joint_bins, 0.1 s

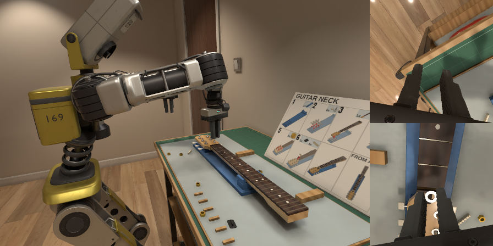R joints 101 19 -109 82 -77 77 139, 488 -68 114, -1 0 -100, -98 -19 1, 15. L joints 98 66 -94 100 -87 93 -110, 438 346 164, 0 1 -100, 60 -80 0, 25. Torso joints 386. Base. Camera 39 -797 402, 38 89 -26, 91 -41 -8

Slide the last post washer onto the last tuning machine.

126 117 130 113 130 130 125 0 128 128 128 128 128 128 128 58 128 128 128 128
